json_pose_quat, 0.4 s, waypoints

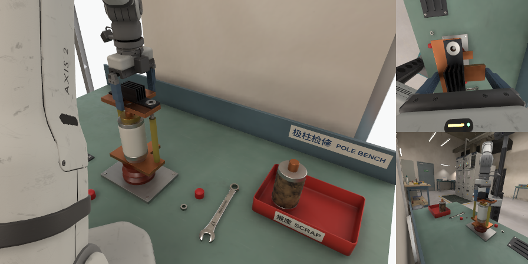R 202 534 266, 0 -1 -100, 78 62 0, 108. Base. Camera 162 -135 594, 25 79 -56, 95 -30 0
{"arm": {"position": [0.202, 0.534, 0.266], "rotation": [0.003, 0.433, 0.901, -0.003], "gripper": 0.108}, "base": [0.000, 0.000, 0.000]}

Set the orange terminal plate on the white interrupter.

{"arm": {"position": [0.202, 0.533, 0.261], "rotation": [0.002, 0.433, 0.901, -0.004], "gripper": 0.098}}
